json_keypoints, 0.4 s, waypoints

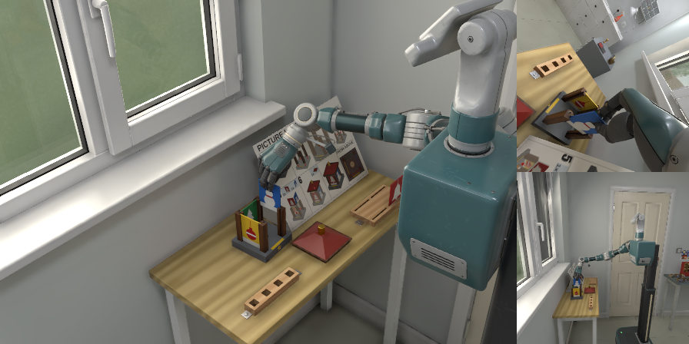R 651 -187 189, 34 11 -93, -5 99 10, 0, tips 15 38 124, 24 51 126, 6 52 125, -10 43 56, -22 42 50. Base. Camera -240 871 1192, 54 -62 -57, -77 -64 -5
{"arm": {"points": [610.8, -199.7, 300.8, 652.0, -196.8, 187.7, 651.0, -176.9, 189.6], "thumb": [15.1, 38.0, 123.7], "index": [23.7, 51.4, 125.5], "middle": [5.5, 52.2, 125.1], "ring": [-9.9, 42.5, 55.8], "little": [-21.9, 41.8, 50.5]}, "base": [0.0, 0.0, 0.000]}

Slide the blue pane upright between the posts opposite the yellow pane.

{"arm": {"points": [611.4, -199.9, 253.7, 652.7, -197.2, 140.6, 651.8, -177.3, 142.5], "thumb": [16.9, 53.2, 117.5], "index": [21.5, 43.0, 122.1], "middle": [5.5, 44.8, 120.9], "ring": [-10.0, 42.7, 55.6], "little": [-21.2, 41.0, 51.2]}}
